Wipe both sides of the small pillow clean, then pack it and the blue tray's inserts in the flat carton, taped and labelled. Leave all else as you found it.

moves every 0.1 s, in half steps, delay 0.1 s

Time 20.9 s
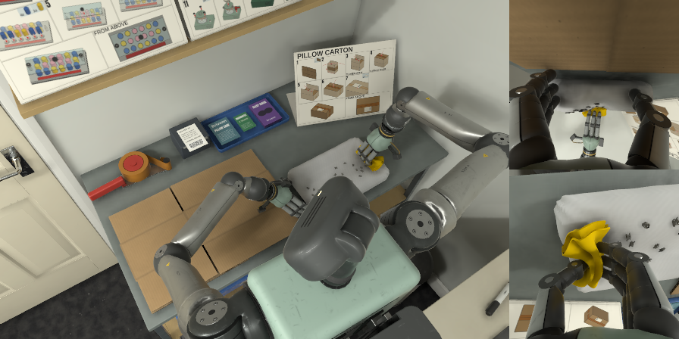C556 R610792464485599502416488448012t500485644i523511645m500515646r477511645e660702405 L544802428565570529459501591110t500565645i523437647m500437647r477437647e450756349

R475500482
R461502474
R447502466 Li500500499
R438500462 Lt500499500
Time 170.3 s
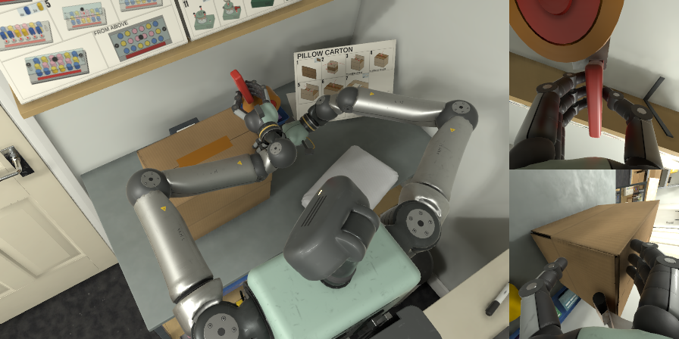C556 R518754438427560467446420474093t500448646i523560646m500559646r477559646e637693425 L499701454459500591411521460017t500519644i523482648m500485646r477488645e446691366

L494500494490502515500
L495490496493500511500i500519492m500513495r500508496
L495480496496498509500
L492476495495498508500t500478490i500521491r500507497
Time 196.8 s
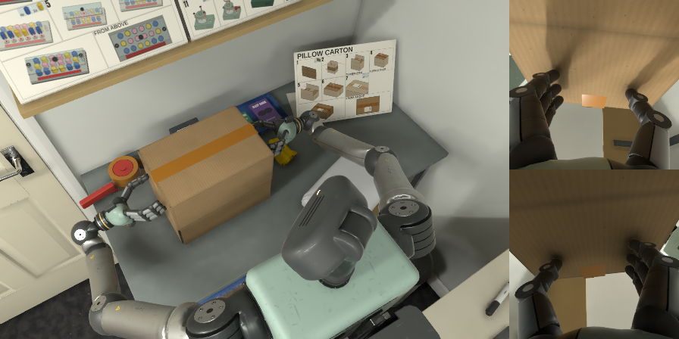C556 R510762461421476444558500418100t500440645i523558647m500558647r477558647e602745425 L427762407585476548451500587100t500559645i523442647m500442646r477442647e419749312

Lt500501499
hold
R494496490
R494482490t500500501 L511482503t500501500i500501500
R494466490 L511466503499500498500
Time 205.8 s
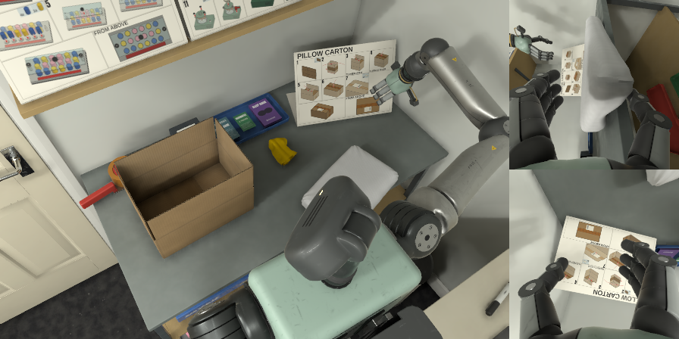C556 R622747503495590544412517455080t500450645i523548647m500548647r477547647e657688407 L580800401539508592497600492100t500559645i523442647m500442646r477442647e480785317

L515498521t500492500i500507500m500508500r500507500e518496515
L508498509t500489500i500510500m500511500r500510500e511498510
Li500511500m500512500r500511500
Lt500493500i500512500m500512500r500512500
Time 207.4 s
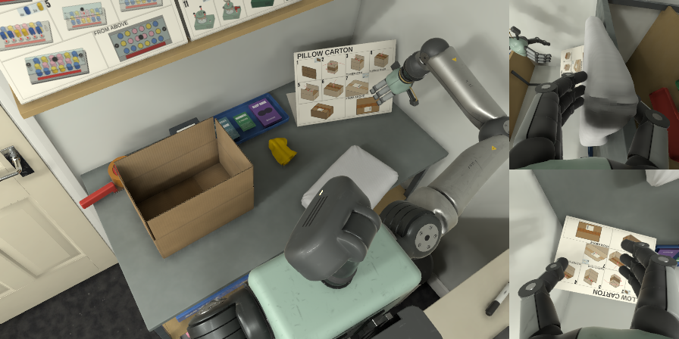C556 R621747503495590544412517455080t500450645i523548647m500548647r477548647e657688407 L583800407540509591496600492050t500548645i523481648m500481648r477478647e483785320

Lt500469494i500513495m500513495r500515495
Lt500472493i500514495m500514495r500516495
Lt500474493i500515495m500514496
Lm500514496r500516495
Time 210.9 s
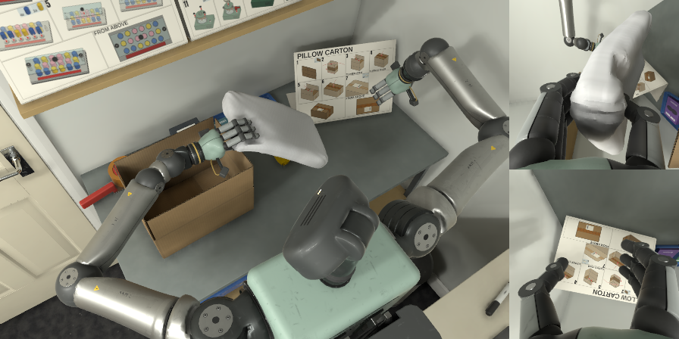C556 R621747503495590544412517455080t500450645i523548647m500548647r477547647e658689407 L499713426589500547489597521021t500527643i523488647m500488646r477490646e408717317

L389468447493484500500
L390470449493484500500t500478493
L390470449494484501500
L388468448494484501500
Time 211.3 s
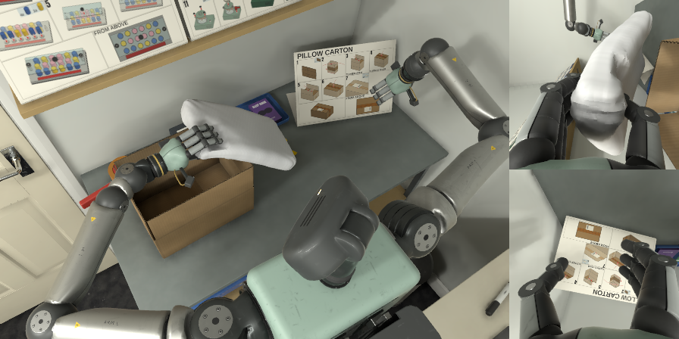C556 R621747503495590544412517455080t500450645i523548647m500548647r477547647e658689407 L475706416582503558487598514021t500527643i523488647m500489646r477490646e404711295

L389466447495482499500i500515493
L390470449495482499500
L388470448493484500500
L393468450494484501500i500515494r500513494
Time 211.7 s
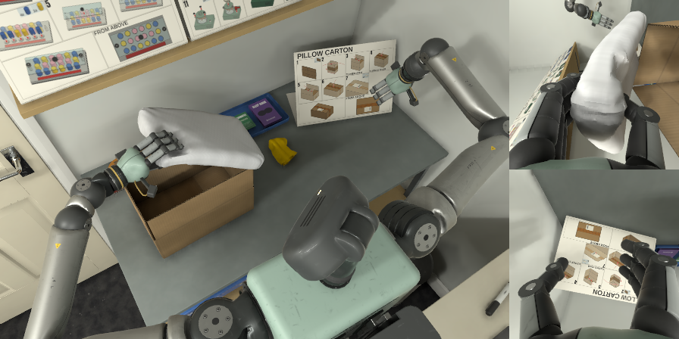C556 R621747503495590544412517455080t500450645i523548647m500548647r477547647e658689407 L447699404572508569484599505021t500527643i523488647m500488646r477490646e406705272

L403472455496486500500
L419476462496488500500
L445484474497492499500m500515494
L469488483499494498500
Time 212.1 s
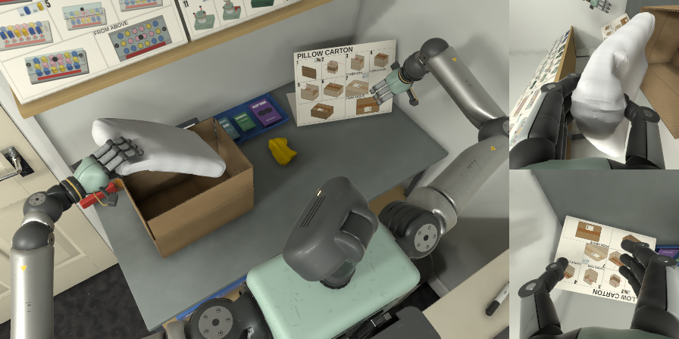C556 R621747503495590544412517455080t500450645i523548647m500548647r477548647e658689407 L429695396565511575484599499020t500526643i523488647m500489646r477490646e408702265

L489494493500498500500
L498496497r500513494
Lt500478493i500515493
hold
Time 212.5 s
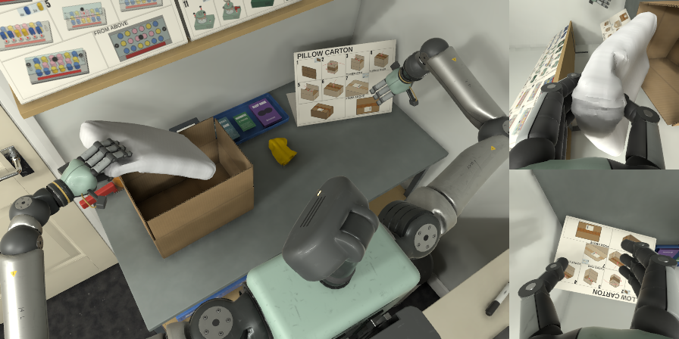C556 R621747503495590544412517455080t500450645i523548647m500548647r477548647e658689407 L424693394564512576483599498020t500526643i523489647m500489647r477491646e408702263

hold
hold
hold
L503500498
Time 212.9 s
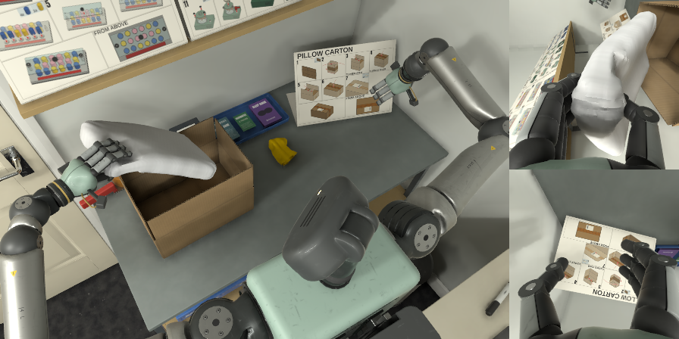C556 R621747503495590544412517455080t500450645i523548647m500548647r477548647e658689407 L424693394564512576483599498019t500526643i523489647m500489647r477491646e408702263

hold
hold
hold
hold
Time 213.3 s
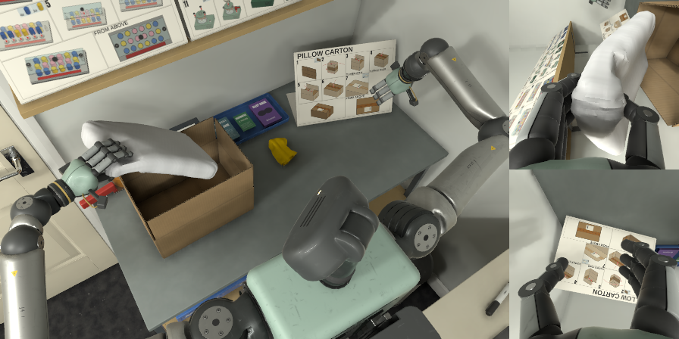C556 R621747503495590544412517455080t500450645i523548647m500548647r477548647e658689407 L425694394564512576483599498019t500526643i523489647m500489647r477491646e408702263

hold
hold
hold
hold
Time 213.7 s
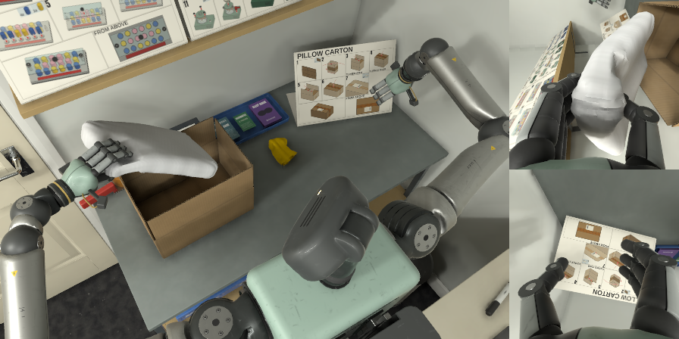C556 R621747503495590544412517455080t500450645i523548647m500548647r477547647e658689407 L425694394564512576483599498019t500526643i523489647m500489647r477491646e408702263

hold
hold
hold
hold
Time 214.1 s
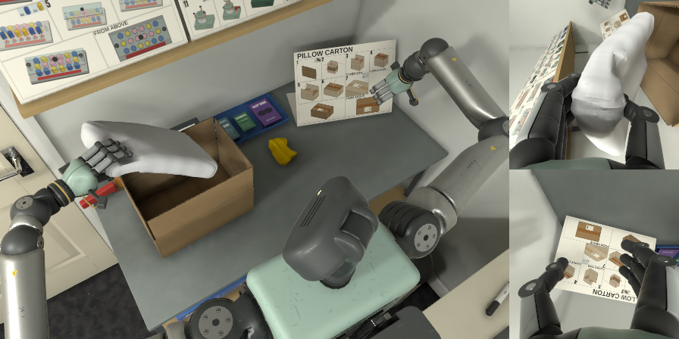C556 R621747503495590544412517455080t500450645i523548647m500548647r477548647e658689407 L425694394564512576483599498019t500526643i523489647m500489647r477491646e408702263

hold
hold
hold
hold
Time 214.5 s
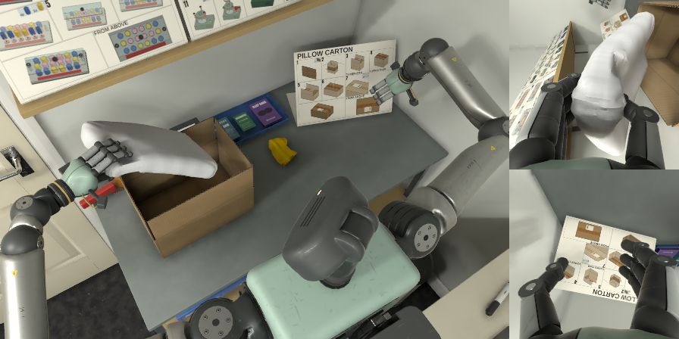C556 R621747503495590544412517455080t500450645i523548647m500548647r477548647e658689407 L425694394564512576483599498019t500526643i523489647m500489647r477491646e408702263

hold
hold
L507498496505500504500
L513498495510502508500
L525500495515506517500
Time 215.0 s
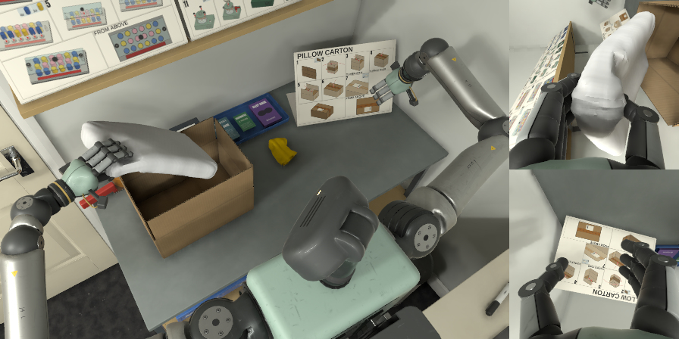C556 R621747503495590544412517455080t500450645i523548647m500548647r477548647e658689407 L425694394564512576482598499019t500526643i523489647m500489647r477491646e408702263

L535506496520508525500
L543518502515506526500r500513495
L548530511505502525500
L550544521498498524500
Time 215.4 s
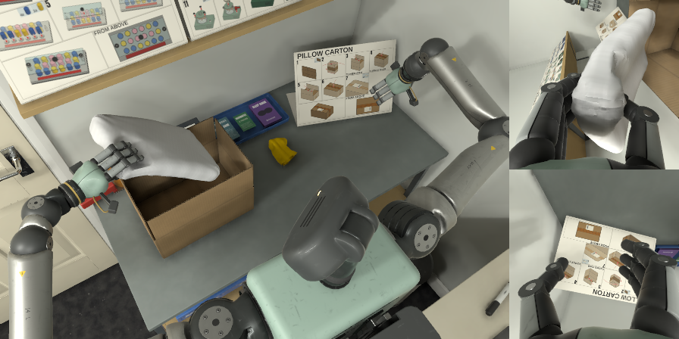C556 R621747503495590544412517455080t500450645i523548647m500548647r477548647e658689407 L433697394565516575465593511019t500525643i523489647m500489647r477491647e408702263

L550552526492496521500e492496526
Re498504504 L551558528486496520500i500515494m500515494r500514494
L550558529486494520500
L549560527487494517500
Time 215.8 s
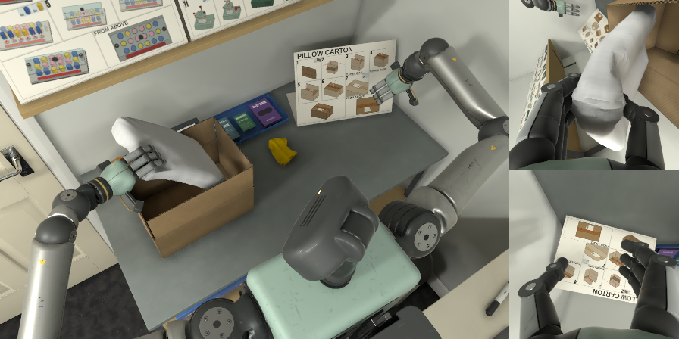C556 R621747503495590544412517455080t500450645i523548647m500548647r477548647e658689407 L443707400560530574451587505019t500525643i523489647m500489647r477491647e407702268

L547558523490496515500i500516493
L544558523491496512500m500515493e492500542
L542558524491496512500
L541554522491496512500
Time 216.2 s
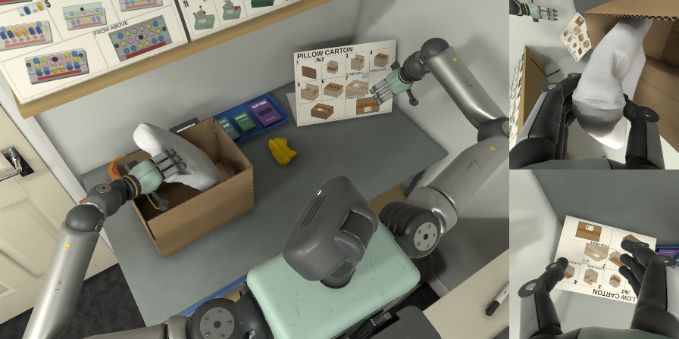C556 R621747503495590544412517455080t500450645i523548647m500548647r477548647e658689407 L454723407552544573440580494019t500526643i523489647m500489647r477492647e404703280

L541556522493496511500
L535554519492496510500
L524552513490494506500
L510550506489492504500
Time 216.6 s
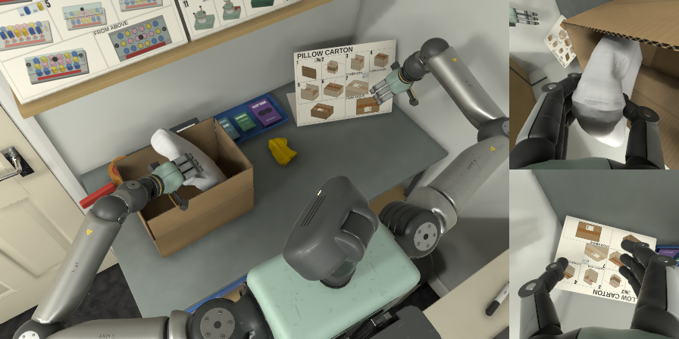C556 R621747503495590544412517455080t500450645i523548647m500548647r477548647e658689407 L461734411547553571435575488019t500526643i523489647m500489647r477492647e403704288

L497546499488490500500
L487540494487490498500
L480536491485490498500
L474534488485490498500
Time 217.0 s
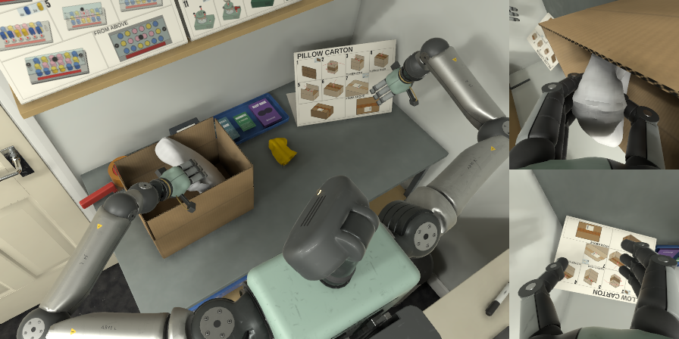C556 R621747503495590544412517455080t500450645i523548647m500548647r477548647e658689407 L461746412541561568436572474019t500526643i523489647m500489647r477492647e403707293

L471532487485490495500t500478492
L471530487486492497500
L477524488487494498500
L485516490491496496500
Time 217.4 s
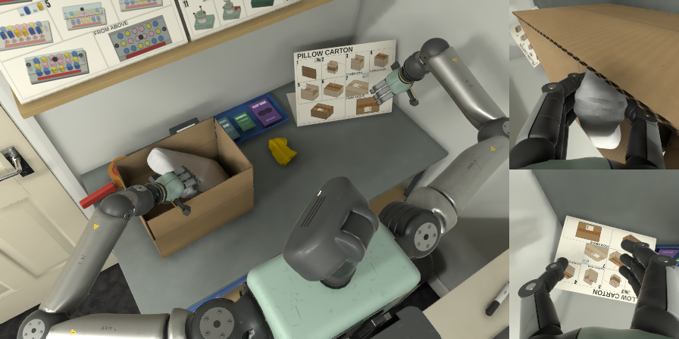C556 R621747503495590544412517455080t500450645i523548647m500548647r477548647e658689407 L456752410539566564439571464019t500526643i523490647m500489647r477492647e403707292

L491508493495498499500
L495504496r500513494
hold
hold
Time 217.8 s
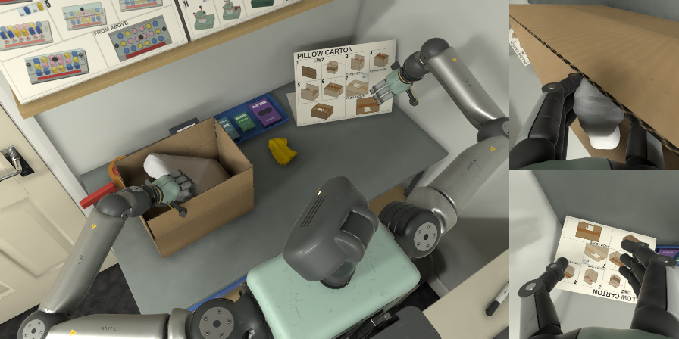C556 R621747503495590544412517455080t500450645i523548647m500548647r477548647e658689407 L453755409538569562441570459019t500526643i523490647m500489647r477492647e403707292

hold
Lt500481494i500511495m500510495r500508495
Lt500497500i500492500m500492500r500489500
Lt500516502i500470501m500470501r500471502
Lt500522501i500466499m500466499r500466500
Lt500524500i500469497m500470498r500470499
